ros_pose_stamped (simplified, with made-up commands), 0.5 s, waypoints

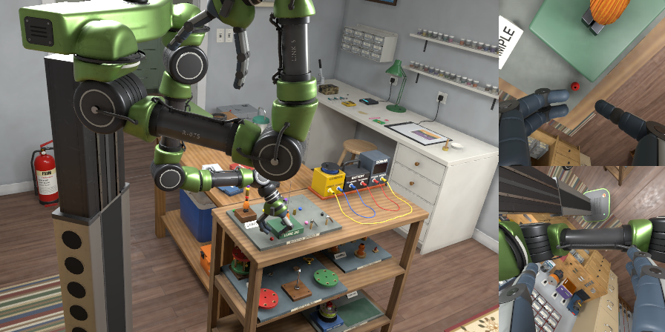R 307 -210 1679, -37 -1 -93, 93 0 -37, 126, tips 0 -75 145, 12 74 147, -12 74 147. L 415 376 915, 6 -2 -100, 98 -20 7, 33, tips 0 26 129, 12 -25 130, -12 -25 131. Base. Camera 572 -1049 1884, -17 88 -44, 97 23 8
right_pose: {position: {x: 0.3075, y: -0.2100, z: 1.6793}, orientation: {x: -0.695, y: -0.695, z: 0.137, w: 0.126}}
right_gripper: {position: 0.1261}
right_thumb: {thumb_x: 0.0000, thumb_y: -0.0753, thumb_z: 0.1454}
right_index: {index_x: 0.0115, index_y: 0.0736, index_z: 0.1467}
right_middle: {middle_x: -0.0115, middle_y: 0.0736, middle_z: 0.1467}
left_pose: {position: {x: 0.4150, y: 0.3761, z: 0.9154}, orientation: {x: 0.773, y: 0.634, z: 0.018, w: 0.028}}
left_gripper: {position: 0.0333}
left_thumb: {thumb_x: 0.0000, thumb_y: 0.0258, thumb_z: 0.1294}
left_index: {index_x: 0.0115, index_y: -0.0246, index_z: 0.1303}
left_middle: {middle_x: -0.0115, middle_y: -0.0246, middle_z: 0.1309}
base: {forward: 0.0000, left: 0.0000, turn_left: 0.000}

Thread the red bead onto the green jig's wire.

right_pose: {position: {x: 0.3082, y: -0.2092, z: 1.6793}, orientation: {x: -0.695, y: -0.695, z: 0.137, w: 0.126}}
right_thumb: {thumb_x: 0.0000, thumb_y: -0.0749, thumb_z: 0.1456}
left_pose: {position: {x: 0.4081, y: 0.3852, z: 0.9024}, orientation: {x: 0.768, y: 0.640, z: 0.021, w: 0.021}}
left_gripper: {position: 0.0335}
left_thumb: {thumb_x: 0.0000, thumb_y: 0.0263, thumb_z: 0.1293}
left_index: {index_x: 0.0115, index_y: -0.0239, index_z: 0.1301}
left_middle: {middle_x: -0.0115, middle_y: -0.0248, middle_z: 0.1310}
base: {forward: 0.0000, left: -0.0002, turn_left: 0.000}
